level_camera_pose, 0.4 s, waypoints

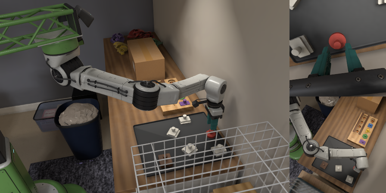R 276 776 842, 0 100 0, -13 0 99, 34. Base. Camera 852, -4 57 82, 100 7 0
R569694460500600500487500599034 B500500500

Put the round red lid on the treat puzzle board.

R569701460501600500487500599034
